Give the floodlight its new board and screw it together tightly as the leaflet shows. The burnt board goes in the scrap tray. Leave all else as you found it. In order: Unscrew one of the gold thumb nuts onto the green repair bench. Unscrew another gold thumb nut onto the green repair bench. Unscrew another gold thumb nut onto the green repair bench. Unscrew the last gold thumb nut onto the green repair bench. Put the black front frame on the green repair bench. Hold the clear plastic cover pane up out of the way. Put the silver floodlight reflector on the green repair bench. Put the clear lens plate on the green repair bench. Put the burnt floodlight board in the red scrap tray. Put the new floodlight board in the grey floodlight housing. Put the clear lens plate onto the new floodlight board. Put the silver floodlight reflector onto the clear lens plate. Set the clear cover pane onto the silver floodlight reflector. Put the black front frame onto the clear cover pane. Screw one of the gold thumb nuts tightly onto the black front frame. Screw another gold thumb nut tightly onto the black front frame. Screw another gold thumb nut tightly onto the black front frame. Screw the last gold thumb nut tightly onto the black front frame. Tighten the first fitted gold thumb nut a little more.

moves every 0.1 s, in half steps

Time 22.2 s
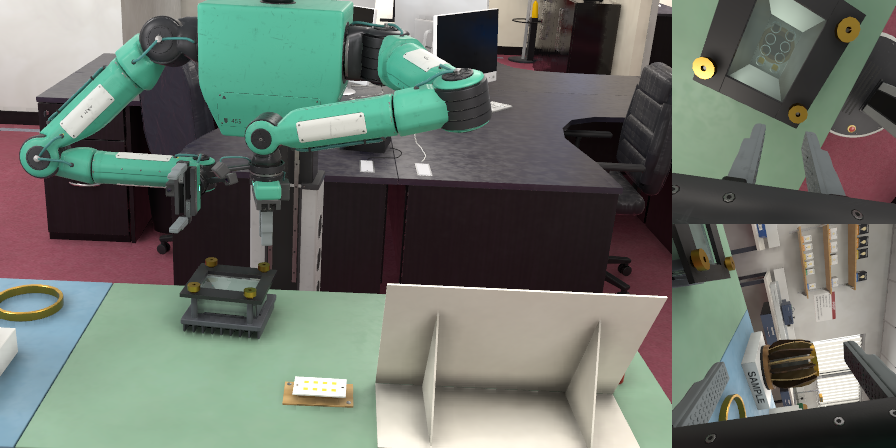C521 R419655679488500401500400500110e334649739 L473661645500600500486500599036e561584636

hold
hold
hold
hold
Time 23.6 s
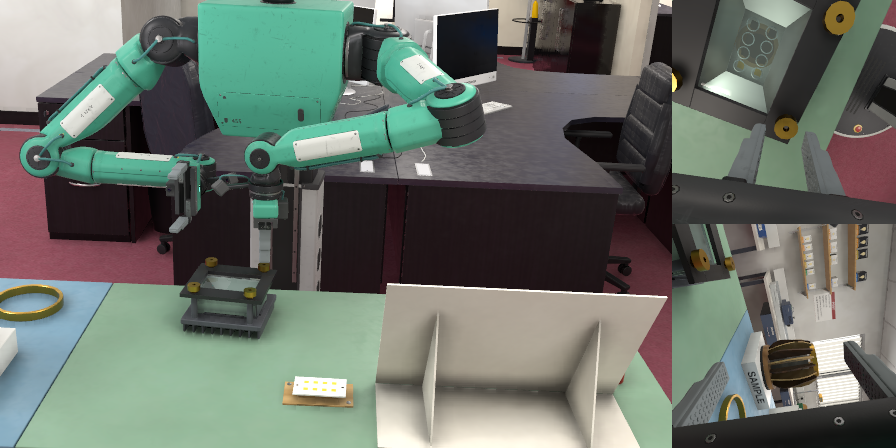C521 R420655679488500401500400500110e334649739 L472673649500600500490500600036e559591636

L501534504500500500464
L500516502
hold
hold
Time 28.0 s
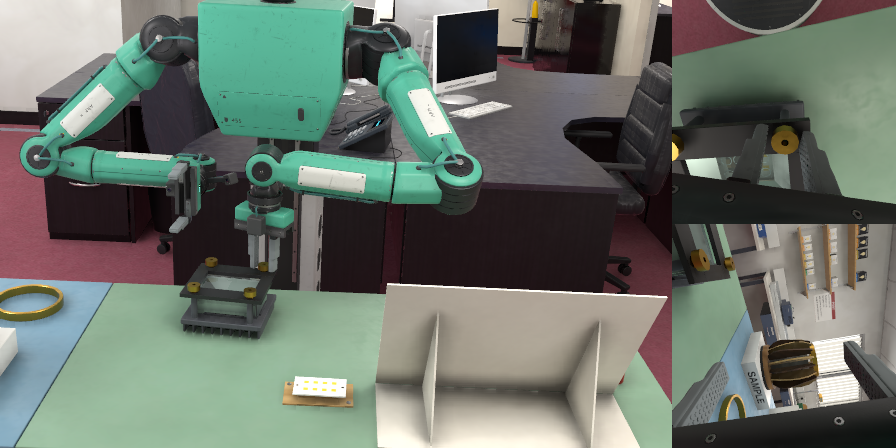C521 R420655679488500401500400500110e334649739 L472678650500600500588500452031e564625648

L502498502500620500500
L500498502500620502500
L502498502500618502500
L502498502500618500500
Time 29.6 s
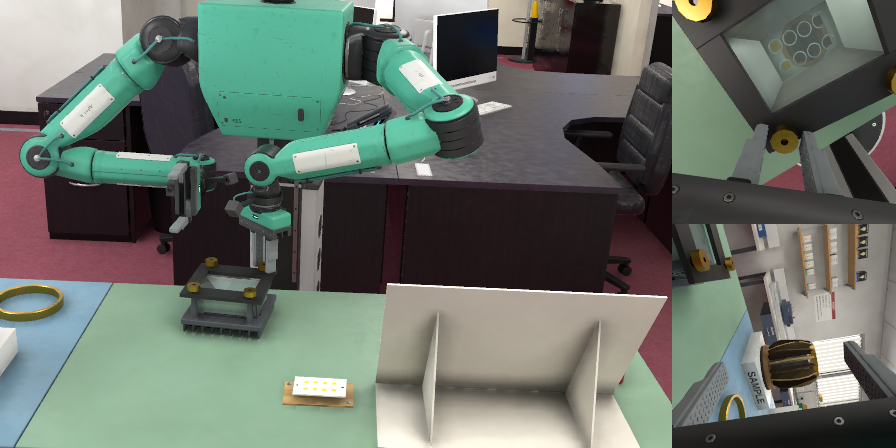C521 R420655679488500401500400500110e334649739 L472677650500600500439500579025e559595636

hold
L502498502500504500500
L502498502500492500500
L502498502500450500500
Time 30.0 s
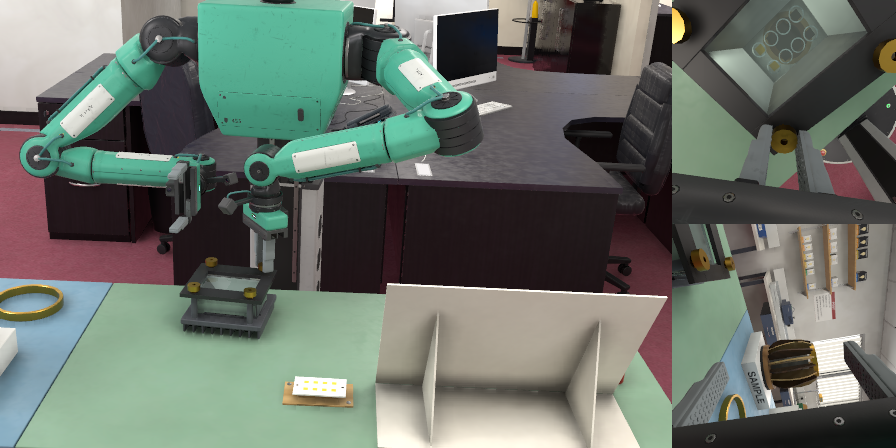C521 R419655679488500401500400500110e334649739 L472677650500600500447500585023e558594636

L500498502500404500500
L500498502500384500500
L500498502500380500500e507526507
L500498502502380500500
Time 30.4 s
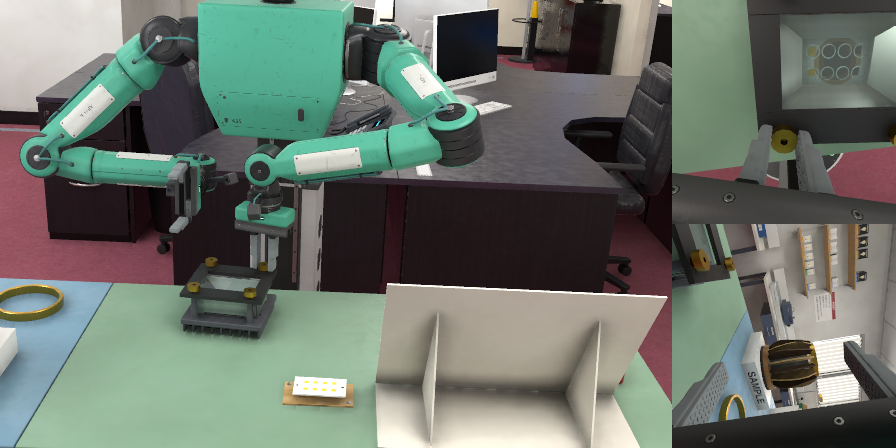C521 R420655679488500401500400500110e334649739 L472677650500600500402500522023e560600637

L500498502502380500500
L500498502500380500500
L500498502500380500500
L500498502500380500500
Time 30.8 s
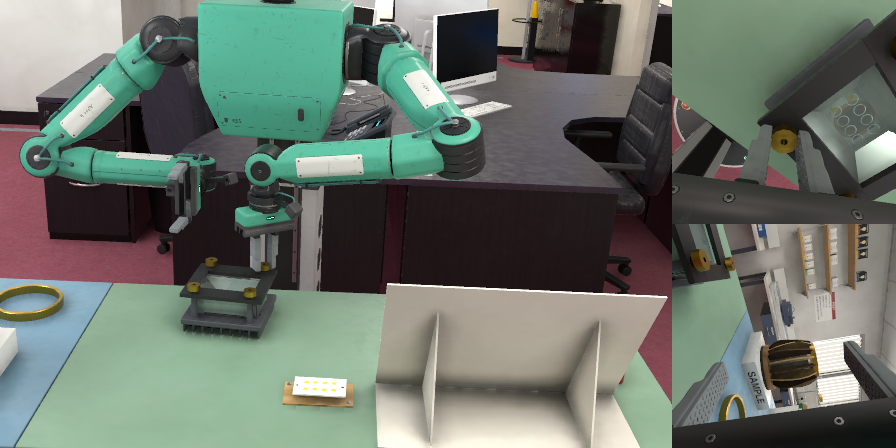C521 R420655679488500401500400500110e334649739 L472677650500600500415500447023e562608640

L500498502502380500500
L500498502502380500500
L500498502502380500500e506532513
L500498502502380500500
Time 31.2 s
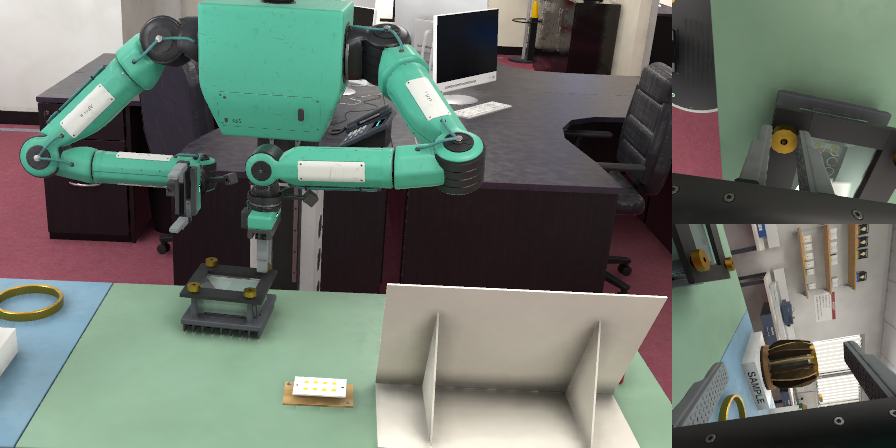C521 R420655679488500401500400500110e334649739 L472677649500600500489500401023e564615643

L500498502502380500500
L501498504502380500500
L501498504502382500500
L501498504502382500500
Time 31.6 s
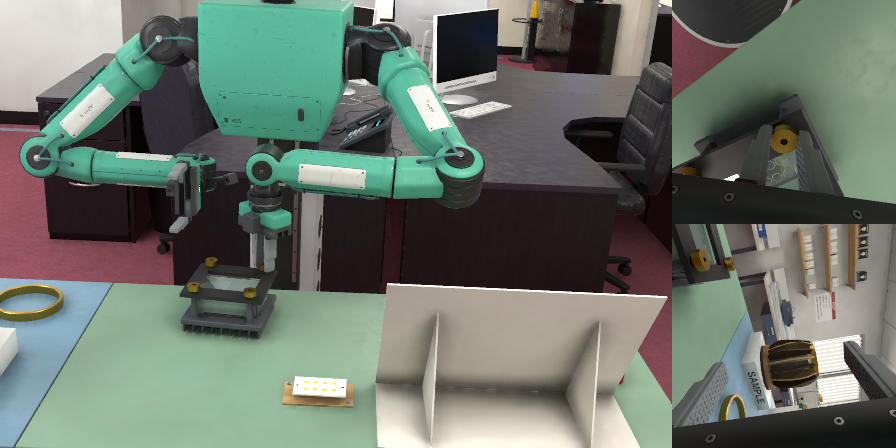C521 R420655679488500401500400500110e334649739 L472677649500600499579499438023e564624647

L501498504502380500500
L499498504502380500500e497538521
L499498504502380500500
L499496504502380500500
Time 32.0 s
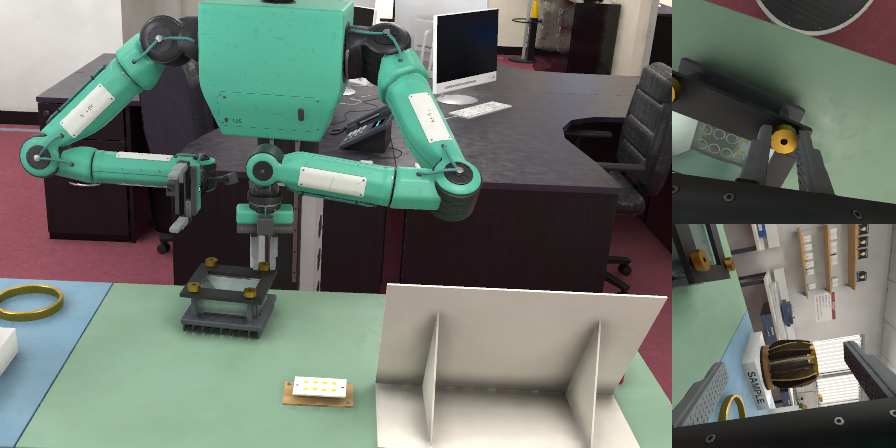C521 R420655679488500401500400500110e334648739 L473677649501600499597500522023e563632652

L499496504502388500500
L499496504502430500500
L499496504502474500500
hold
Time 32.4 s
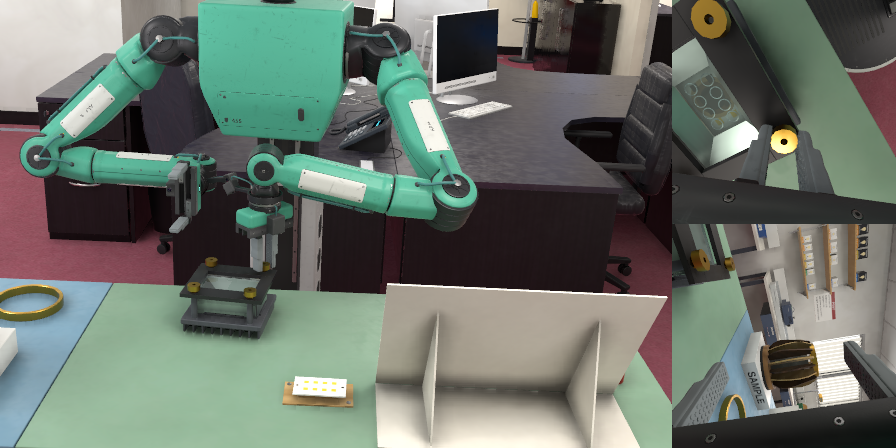C521 R420655679488500401500400500110e334648739 L473677649501600500572500570023e562638656

hold
L499498504500552502510
L499498504500602502508
L499498504500620500500
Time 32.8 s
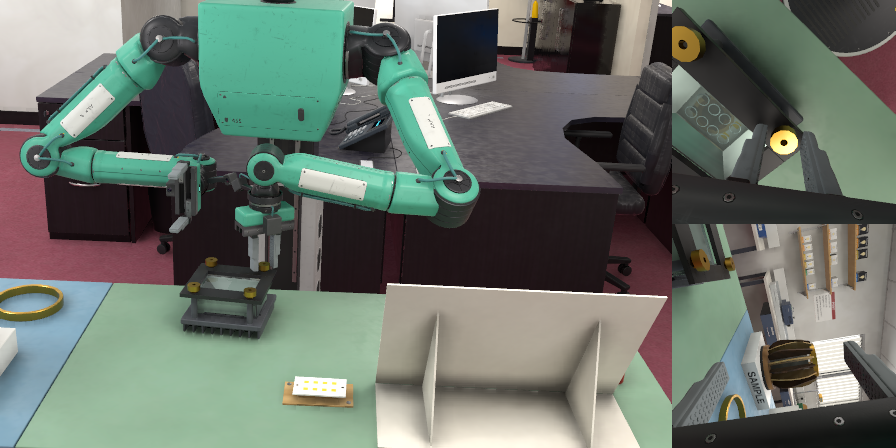C521 R420655679488500401500400500110e334648739 L472677650500600500592500540031e563635653

L500498502500620500500
L502498502500620500500
L502498502500620502500
L502498502500620502500
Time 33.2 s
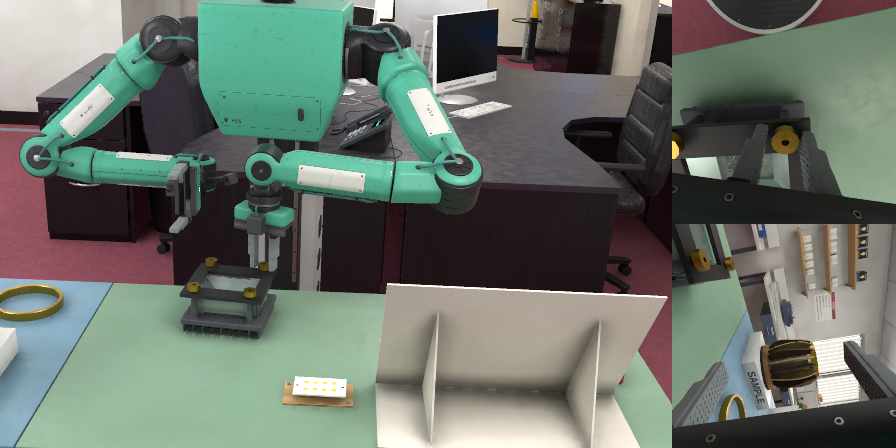C521 R419655679488500401500400500110e334649739 L472677650501600500593499463031e564625648

L502498502498620500500e501456478
L502498502498620500500
L502498502500618502500
L502498502500618502500
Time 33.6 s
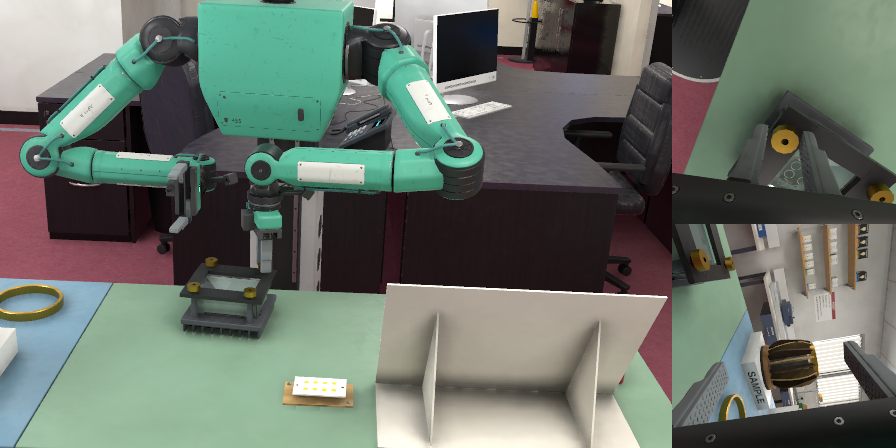C521 R419655679488500401500400500110e334649739 L472677650500600500518500402031e564617644

L502498502500620500500
L500498502500620500500
L500498502500620500500
L502498502500622500500e492460485
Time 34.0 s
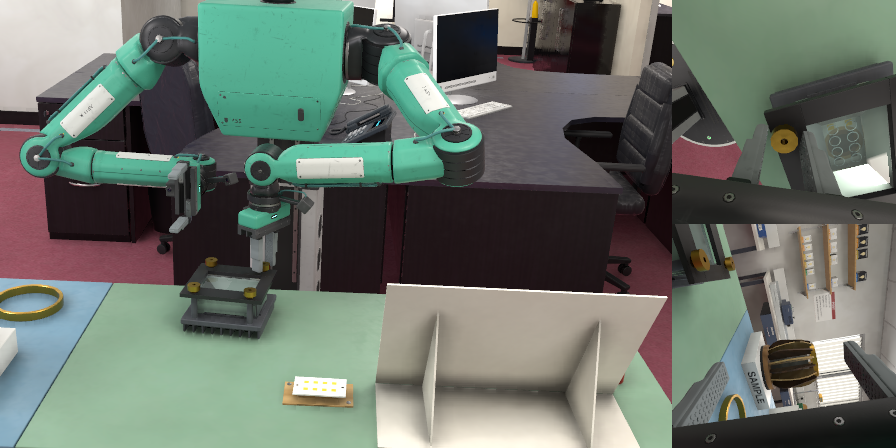C521 R420655679488500401500400500110e334649739 L472677650500600500444500417031e562609640

L502498502500620500500
L500498502500618502500
L500500502500620502500
L502500502500622500500
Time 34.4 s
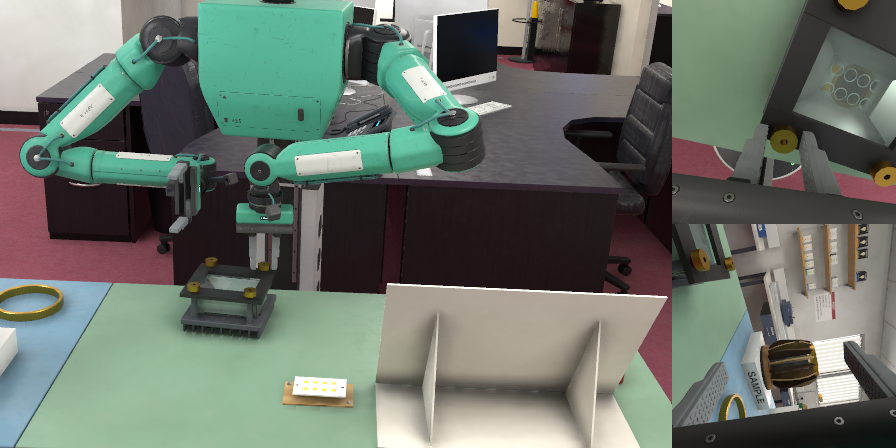C521 R420655679488500401500400500110e334649739 L472677650500600500400500504031e561602638

L502498502500620500500
L502498502500620500500e488462489
L502498502500612500469
L502498500500570500500
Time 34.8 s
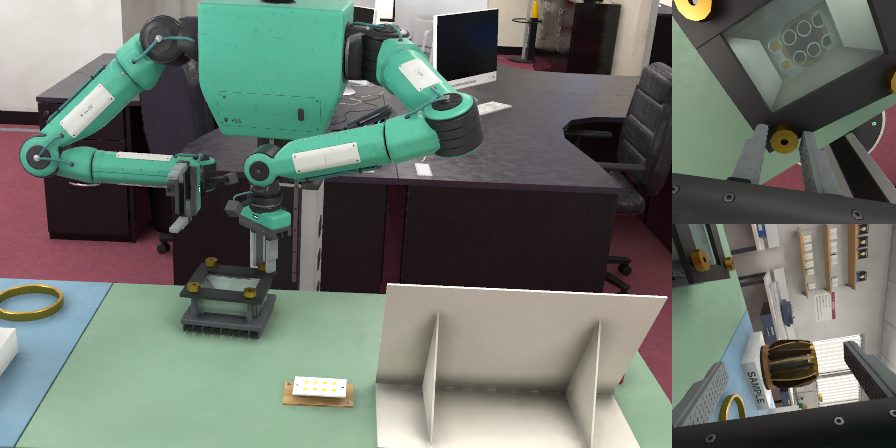C521 R420655679488500401500400500110e334648739 L472677650500600500439500580030e558594636

hold
hold
L502498502500492500500
L500498502500450500500
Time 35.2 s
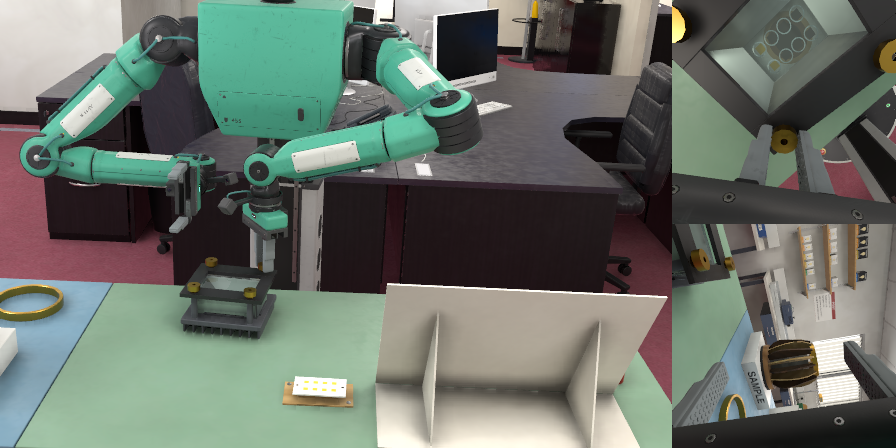C521 R419655679488500401500400500110e334648739 L472677650500600501448500585023e558594636

L500498502500406500500
L500498502500384500500
L500498502500380500500
L500498502500380500500
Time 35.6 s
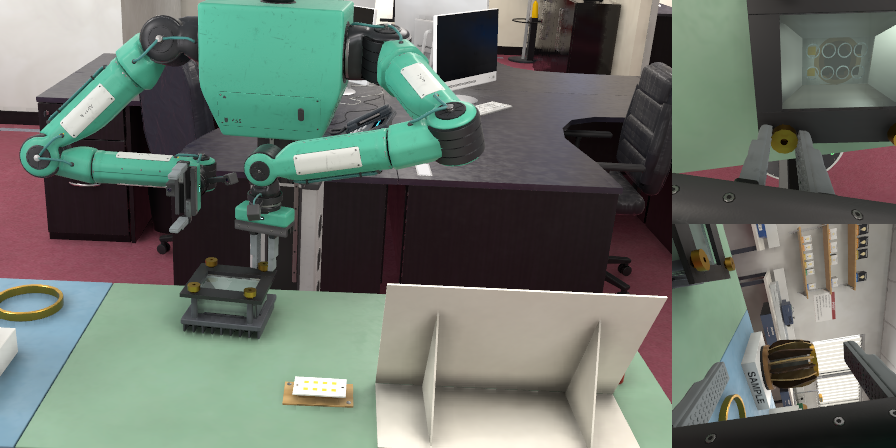C521 R420655679488500401500400500110e334648739 L472677650500600501403500522023e560600637

L500498502500380500500
L500498502500380500500
L502498502500380500500e505526509
L502498502500380500500
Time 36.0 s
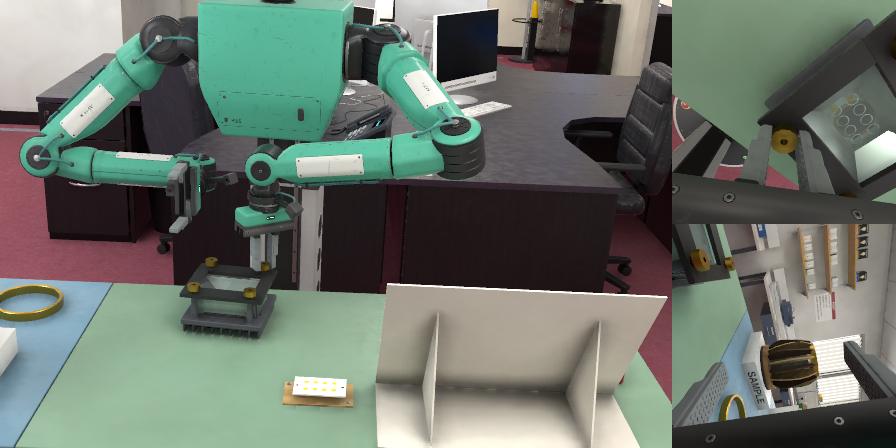C521 R420655679488500401500400500110e334649739 L472677650499600500422500437023e562607640

L502498502502382500500
L502498502502380500500
L502498502502380498500
L500498502502380498500
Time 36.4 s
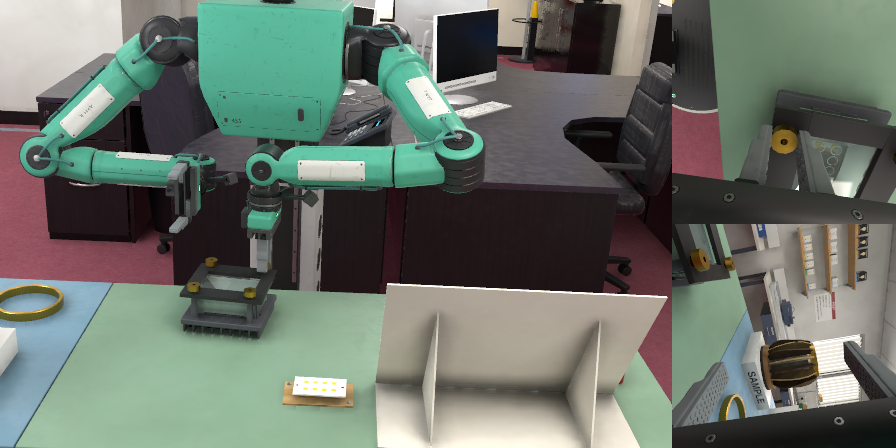C521 R419655679488500401500400500110e334649739 L472677649500600500500500400023e564615643

L501496504502380500500
L501496504500380500500
L501496504502382500500
L501496504502382500500
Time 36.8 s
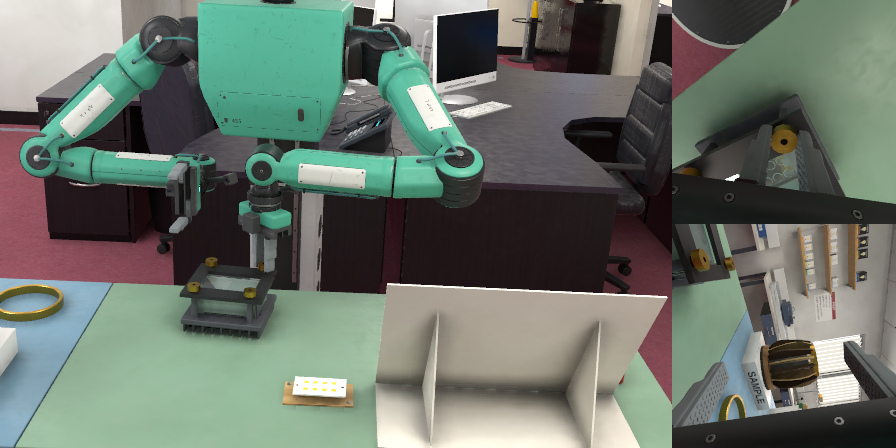C521 R420655679488500401500400500110e334649739 L472677649500600499578500437023e564623647

L501496504502380500500e498536518
L499496504500380500500
L499496504502380500500
L499496504502380500500
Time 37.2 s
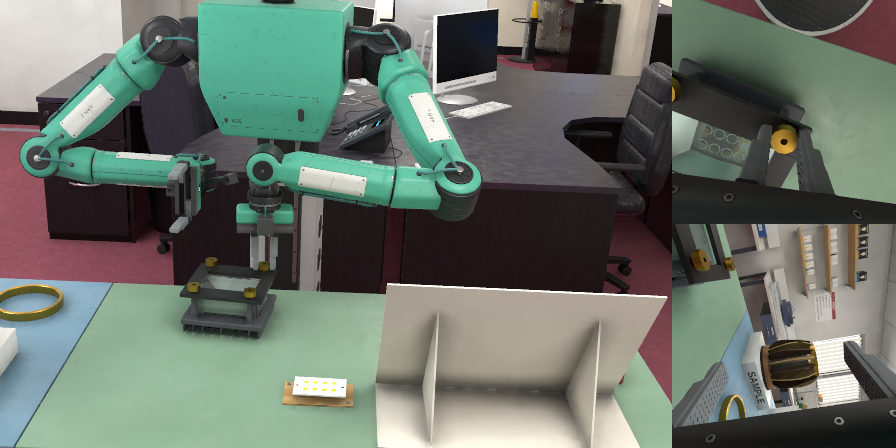C521 R420655679488500401500400500110e334649739 L473677649501600500598500522023e563632652

L499496504502382500500
L499496504500380500500
L499496504502388500500
L499496504502430500500
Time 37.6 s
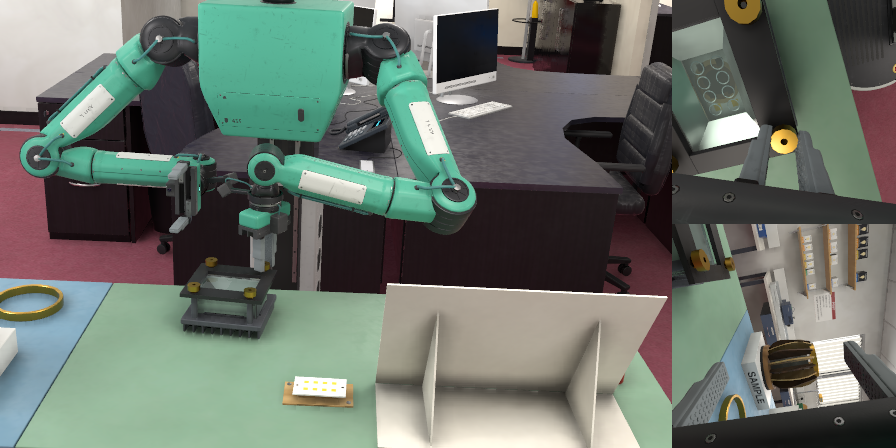C521 R420655679488500401500400500110e334649739 L473677649500600500546500589023e562642658

L497496504500476500500
hold
hold
L496496503500550502510
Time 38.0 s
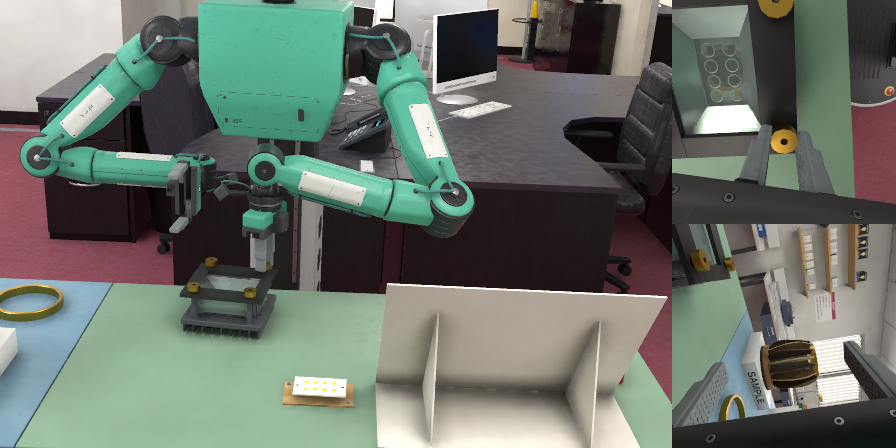C521 R420655679488500401500400500110e334649739 L473677649501600500536500593023e561643659

L498496502500600502508
L499496504500620500500
L500498502500620500500e508448467
L502500502500620500500
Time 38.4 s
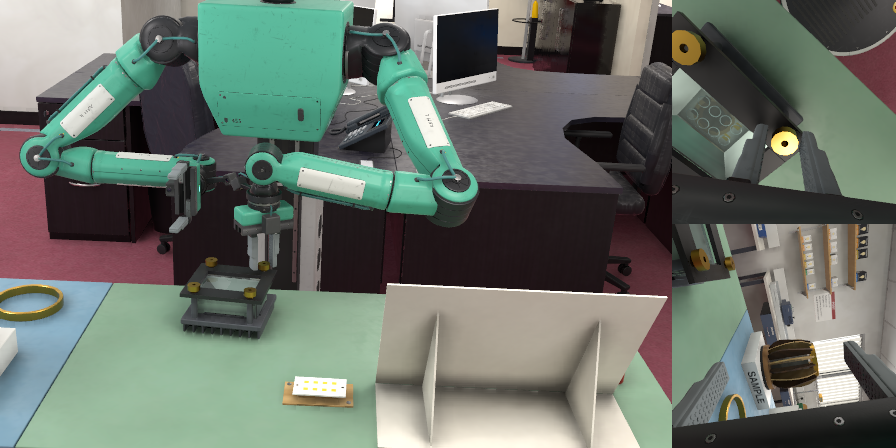C521 R419655679488500401500400500110e334649739 L472677650501600500592499539031e563634653

L502500502498620502500
L502498502500620502500
L502496502500618502500
L500498502500620502500
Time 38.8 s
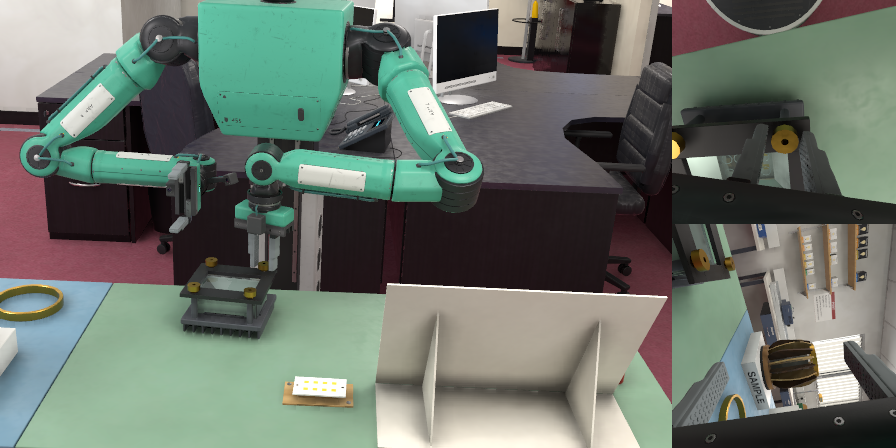C521 R420655679488500401500400500110e334648739 L472677649500600500588500452031e564624647

L500500502498620500500
L502498502498620500500
L502498502500618502500
L502498502500618502500
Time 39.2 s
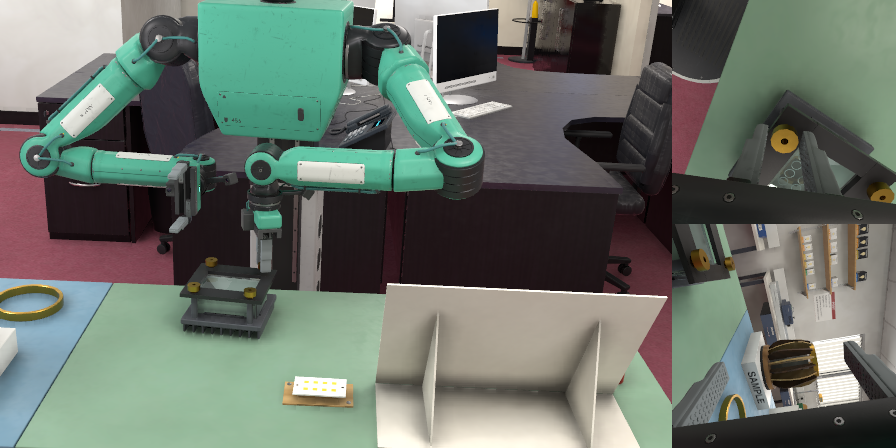C521 R420655679488500401500400500110e334648739 L472677649500600500517500401031e564616644

L502498502500620500500e496460482
L502498502500620500500
L500498502500620500500
L500498502500618502500
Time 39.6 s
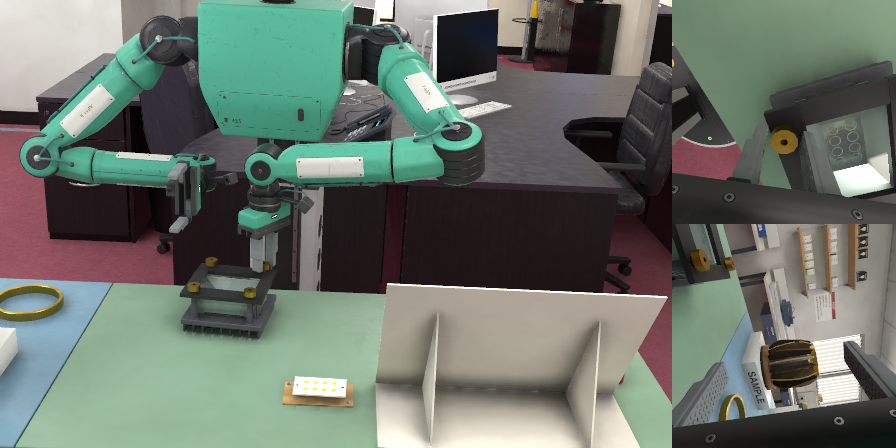C521 R420655679488500401500400500110e334649739 L472677649500600500434500425031e562608640

L502498502500620502500
L502498502500620500500e490462487
L502498502498620500500
L500498502500620500500
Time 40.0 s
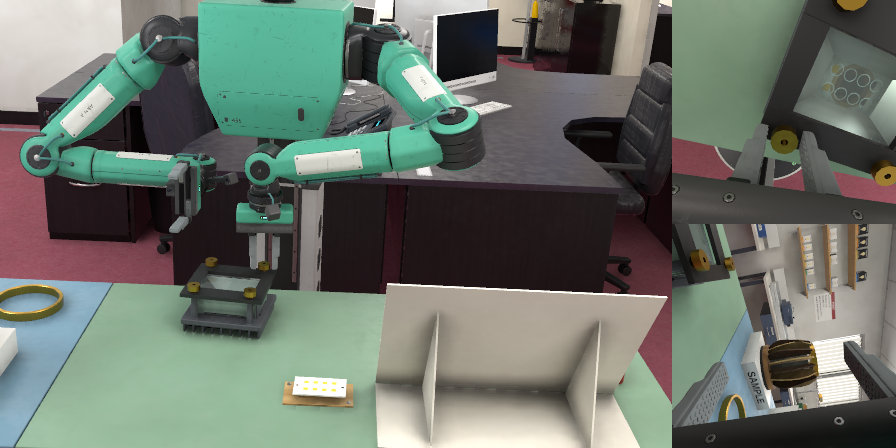C521 R420655679488500401500400500110e334648739 L472677649500600500400500504031e561601638

L502500502500620500500
L502498502500618500500
L503498504500612500469
L500498502500570500500
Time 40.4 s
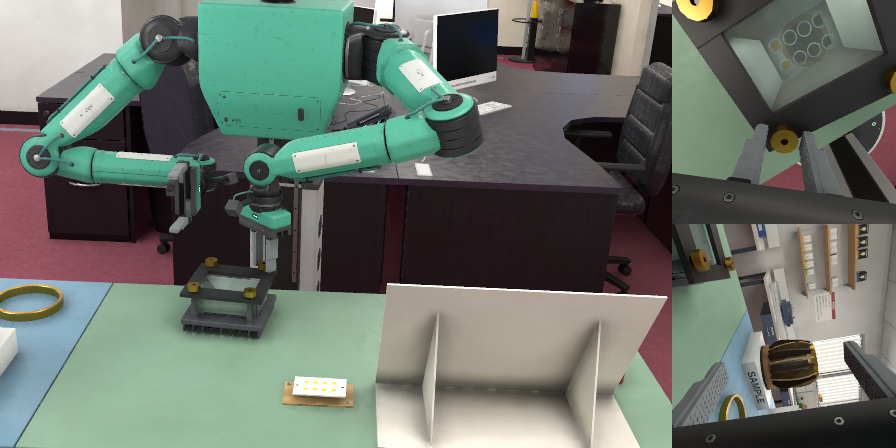C521 R420655679488500401500400500110e334648739 L472677650500600500439500579028e559594636

L500498502500526500500
hold
L500498502500492500500
L500498502500450500500e504508501
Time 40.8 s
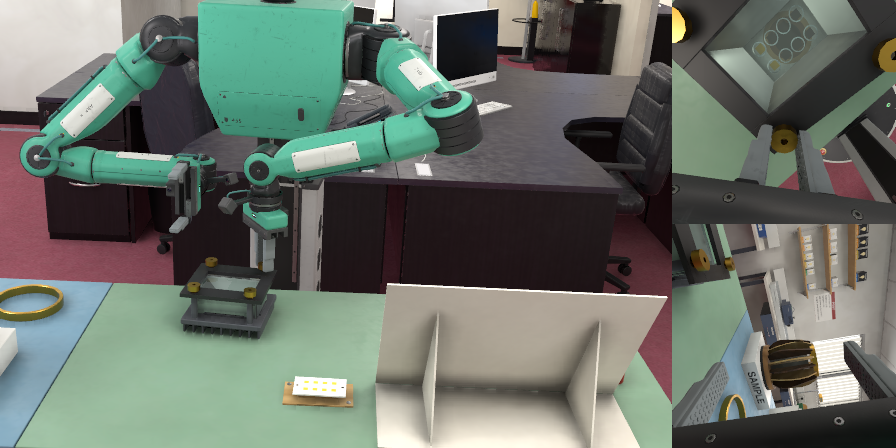C521 R420655679488500401500400500110e334648739 L472677650500600500447500585023e558594636

L500498502500404500500
L500498502500384500500
L500498500500380500500
L500498500500380500500
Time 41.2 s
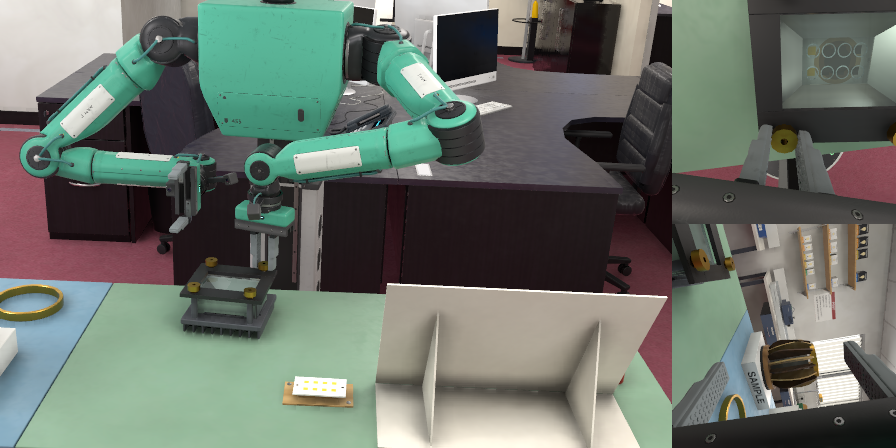C521 R420655679488500401500400500110e334649739 L472677650500600500402500522023e560600637

L500498500500380500500
L500498500500380500500
L500498502500380500500e505528509
L500498502502380500500
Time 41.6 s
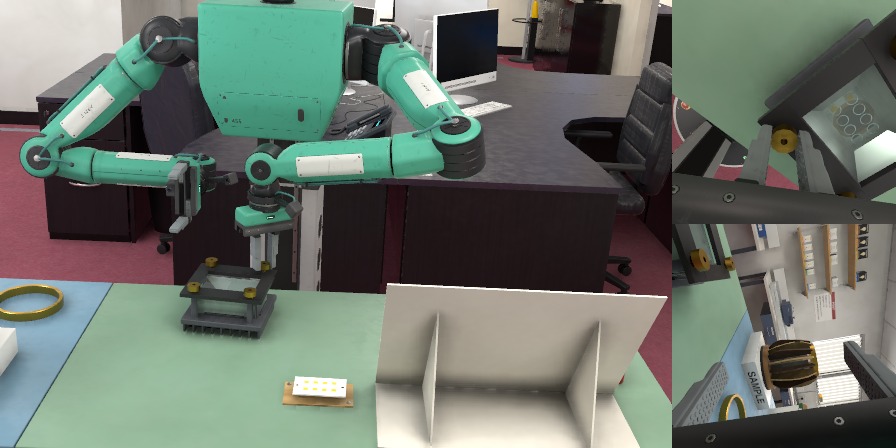C521 R420655679488500401500400500110e334649739 L472677650500600500422499438023e562607640

L500498502502380500500
L502498502500380500500
L502498502502380500500
L502498502502380500500
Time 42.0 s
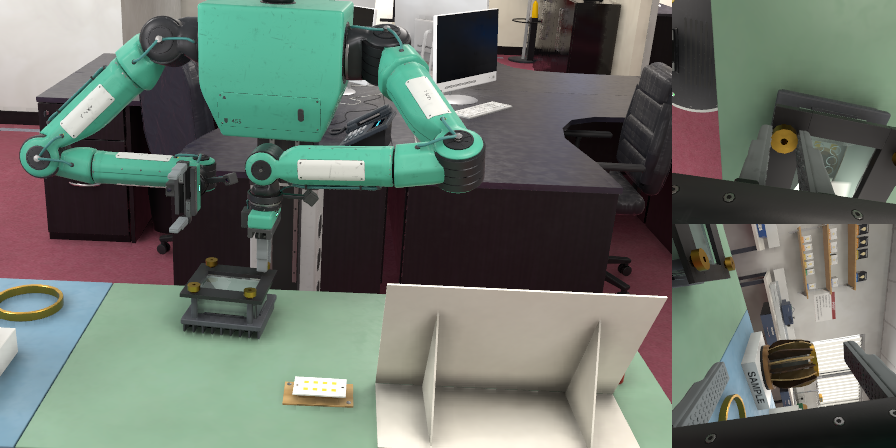C521 R419655679488500401500400500110e334649739 L472677649500600500501500400023e564615643

L501498504502382500500
L501498504502378500500
L501496504502380500500e498532516
L501496504502380500500
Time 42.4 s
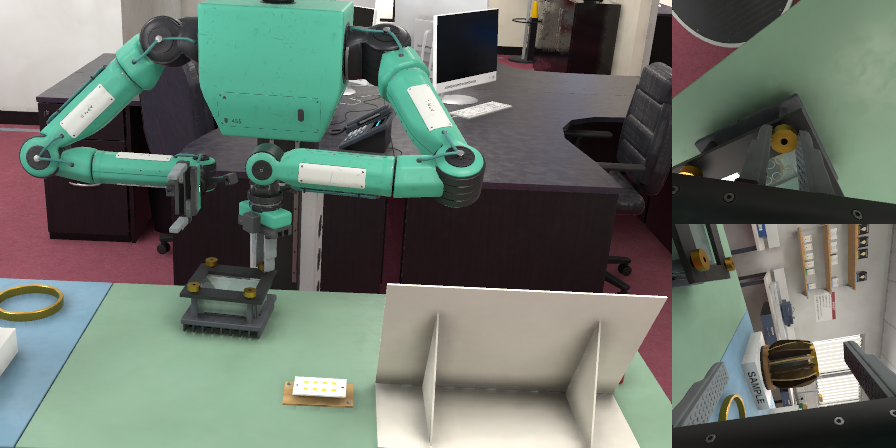C521 R420655679488500401500400500110e334649739 L472677649500600499579500438023e564623647

L501496504502382500500
L499496504502380500500
L499496504502380500500
L499496504502380500500
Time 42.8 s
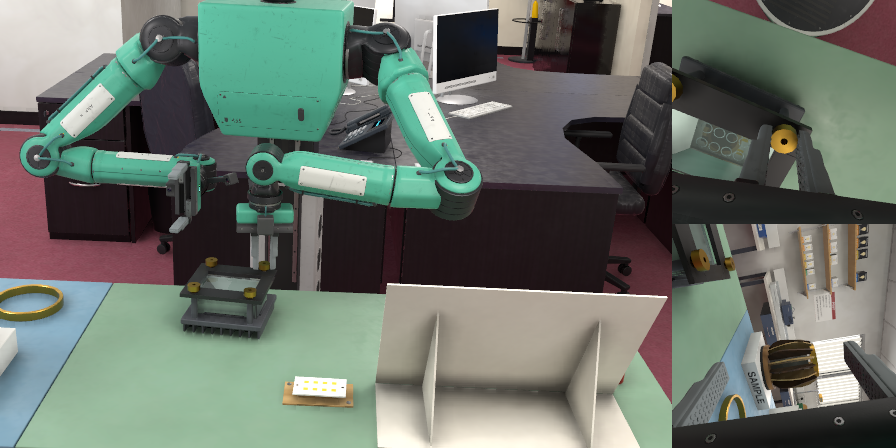C521 R420655679488500401500400500110e334648739 L473677649500600499597500523023e563632652

L499496504502390500500
L499496504502430500500
hold
hold
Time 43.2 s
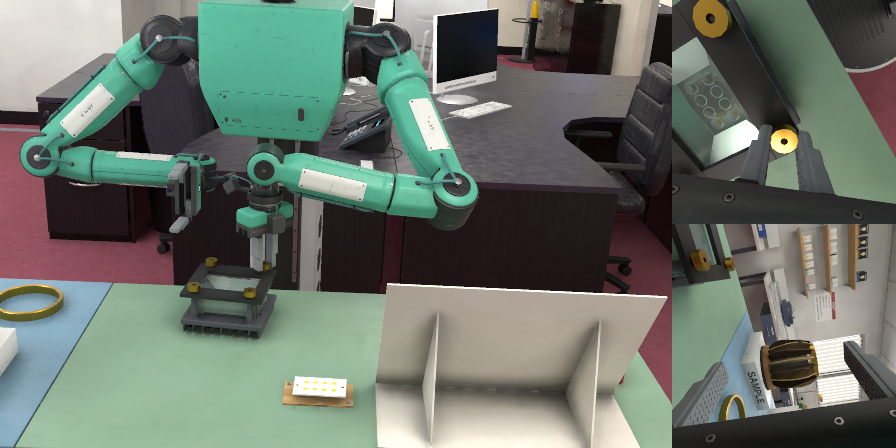C521 R420655679488500401500400500110e334648739 L473677649501600499572500570023e563637655

hold
L497496504500550502510
L497496504500600502508e504456471
L501498504500620500500
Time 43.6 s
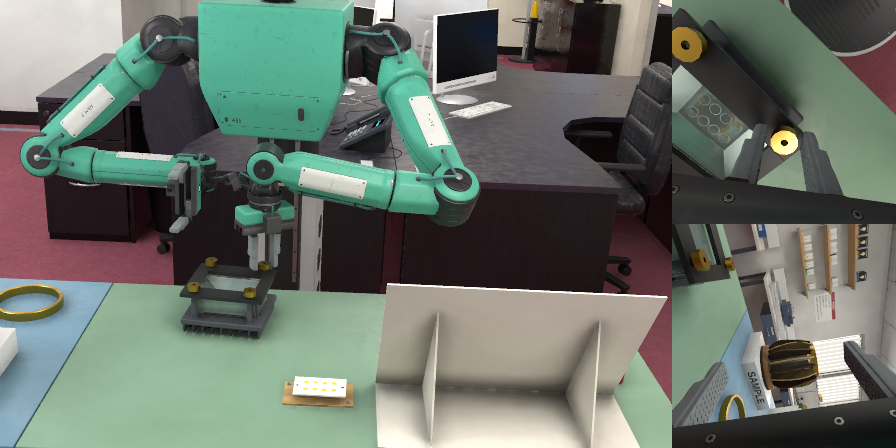C521 R420655679488500401500400500110e334648739 L472677650500600499592500540033e563633652

L502500502500620500500
L502498502500620500500
L502498502500620500500
L502498502500620502500
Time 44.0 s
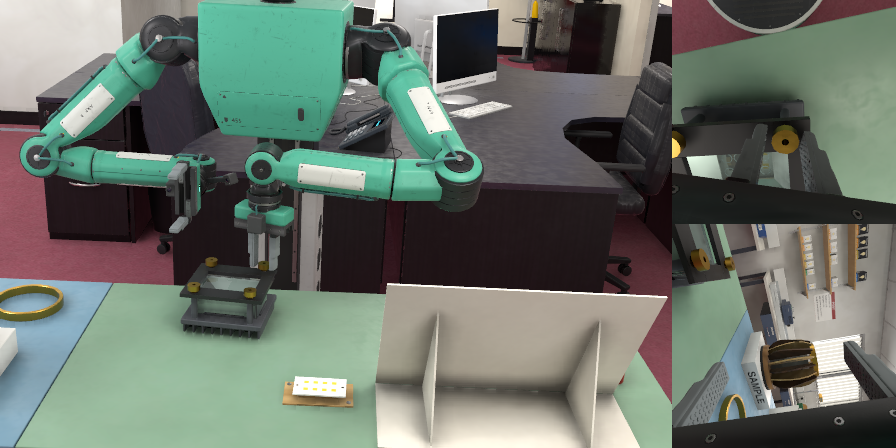C521 R420655679488500401500400500110e334648739 L472677650501600500588499453031e564624647

L500498502500620502500
L502498502500620500500
L502498502498620500500
L500498502500620502500
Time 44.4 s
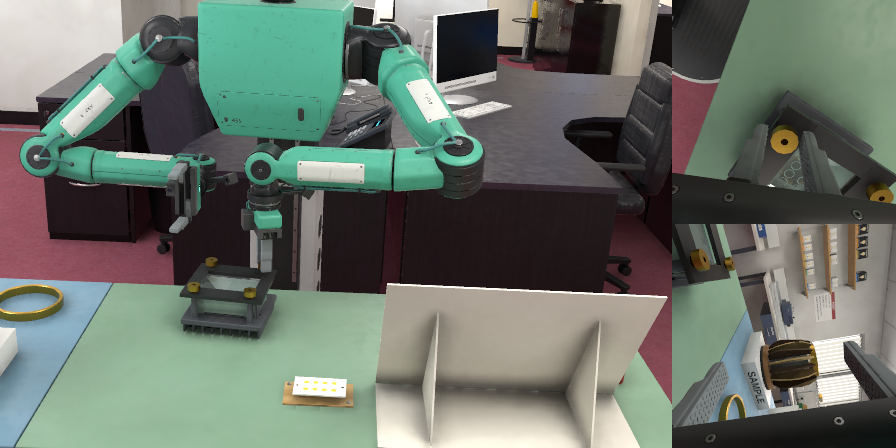C521 R420655679488500401500400500110e334648739 L472677649500600500529500404031e563616643

L500498502500618502500
L502498502500620500500e494458483
L502498502500620500500
L502498502500620502500
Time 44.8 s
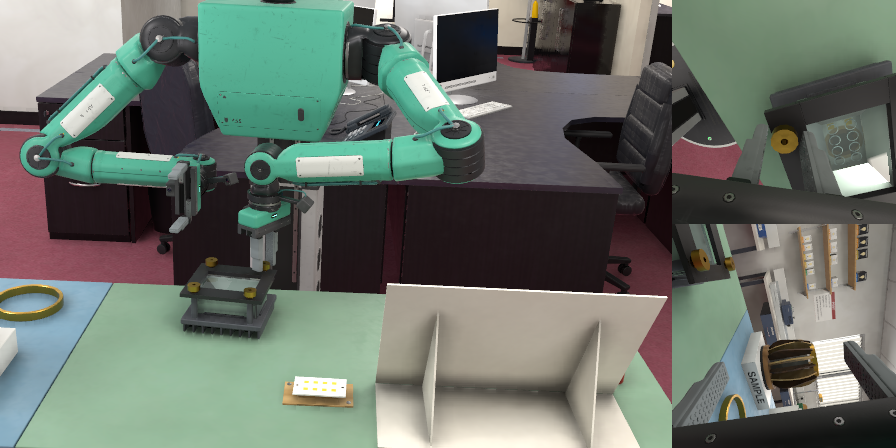C521 R420655679488500401500400500110e334649739 L472677649500600500434500425031e562607640

L502500502500620502500
L502498502498620500500
L500498502498618500500
L500498502500620500500
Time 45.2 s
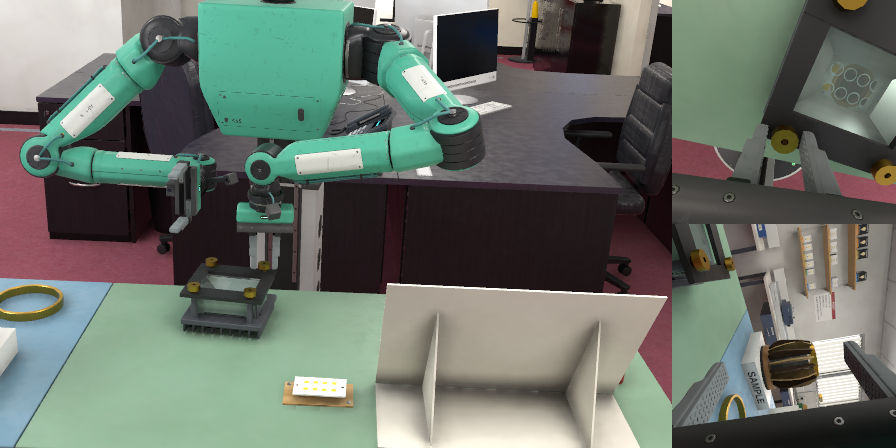C521 R420655679488500401500400500110e334649739 L472677650500600500400500505031e561601638

L502498502500620500500
L502498502500620500500
L502498502500610500469e487468492
L502498502500570500500
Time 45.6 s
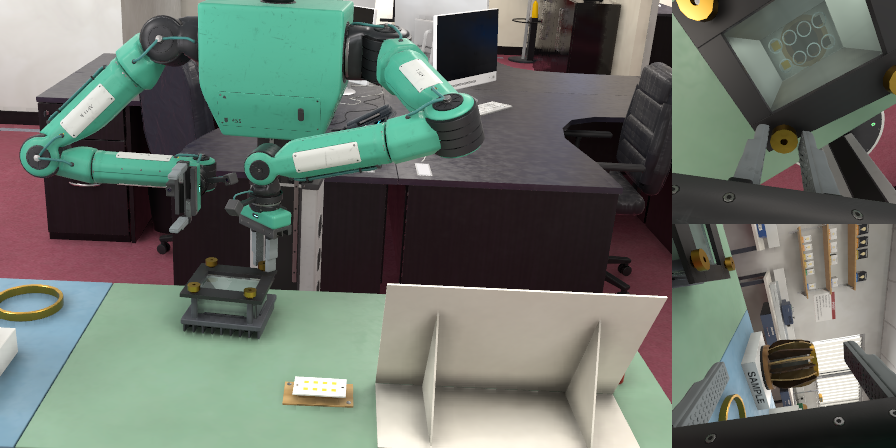C521 R420655679488500401500400500110e334649739 L472677650500600500439500579024e559594636

hold
L500498502500504500500
L500498502500492500500
L500498502500450500500
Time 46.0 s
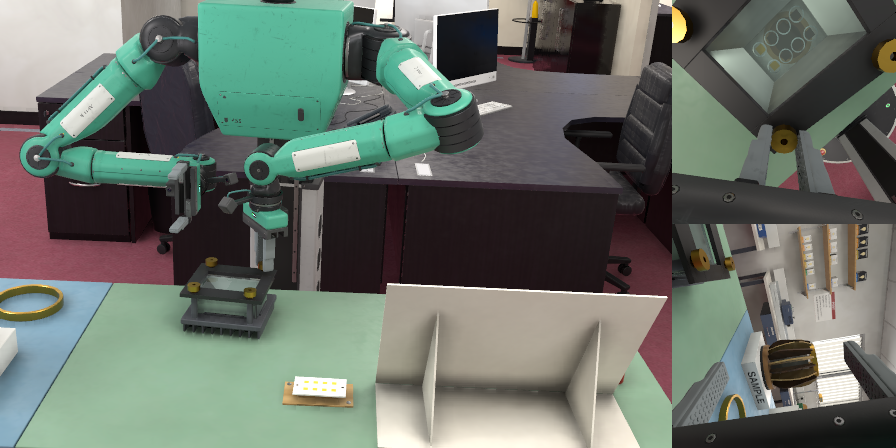C521 R420655679488500401500400500110e334649739 L472677650500600500447500585023e558593636

L500498502500406500500
L500498502500384500500
L500498502500380500500
L500498502500380500500e507526507
